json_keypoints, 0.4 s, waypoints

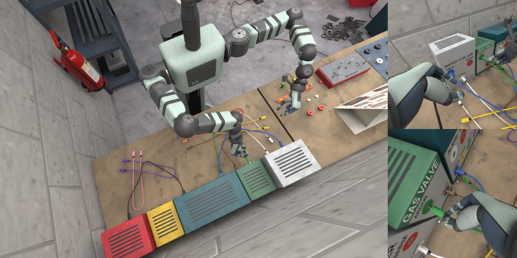R 516 56 141, 59 57 -57, 2 -72 -69, 0, tips 12 29 104, 13 48 106, 5 37 63, -8 34 56. L 414 290 253, -5 -59 -81, -100 9 0, 12, tips 12 -22 104, 13 -57 106, 5 -36 62, -8 -34 55. Base. Camera 621 -200 1092, -35 8 -93, 41 91 -8
{"right": {"points": [445.5, -12.0, 209.9, 516.1, 63.6, 148.1, 516.5, 48.8, 133.9], "thumb": [12.4, 29.4, 104.0], "index": [13.2, 48.3, 105.8], "middle": [4.9, 36.6, 62.5], "ring": [-8.3, 34.0, 55.7]}, "left": {"points": [420.0, 360.8, 349.7, 398.3, 291.9, 252.7, 430.0, 289.1, 252.8], "thumb": [12.4, -22.2, 104.4], "index": [12.7, -56.9, 105.8], "middle": [5.1, -36.3, 62.1], "ring": [-8.3, -33.6, 55.1]}, "base": [0.0, 0.0, 0.000]}

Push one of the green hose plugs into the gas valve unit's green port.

{"right": {"points": [454.2, -11.7, 211.8, 524.9, 63.7, 149.9, 525.3, 49.3, 136.0], "thumb": [13.9, 45.5, 98.5], "index": [16.3, 28.9, 98.2], "middle": [4.9, 36.6, 59.5], "ring": [-8.3, 34.0, 52.7]}, "left": {"points": [419.6, 360.7, 350.0, 398.0, 291.9, 252.8, 429.5, 289.1, 253.0], "thumb": [12.6, -21.8, 104.5], "index": [12.7, -56.6, 105.8], "middle": [5.0, -36.5, 62.7], "ring": [-8.9, -33.6, 55.1]}}
